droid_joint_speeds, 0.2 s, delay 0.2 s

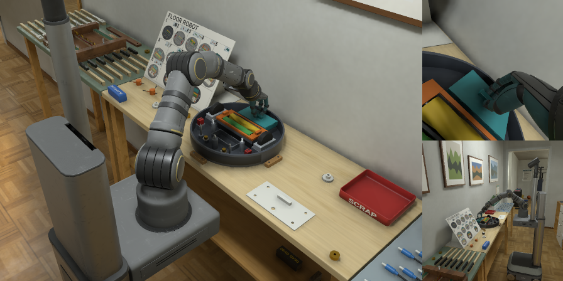R joints -36 45 -21 82 4 19 20, 611 195 67, 1 2 -100, 100 4 1, 9, tips 13 29 104, 19 51 105, 3 51 105. Torso joints 557. Base. Camera -392 -712 922, 53 61 -59, 76 -65 1

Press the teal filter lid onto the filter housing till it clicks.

[0.19, -0.25, 0.09, 0.18, -0.01, 0.01, -0.21, 0.57, 0.001, -0.020, -0.002, -0.006, 0.010, 0.000, 0.005, 0.020, -0.001, 0.001, 0.000, 0.000, 0.00]
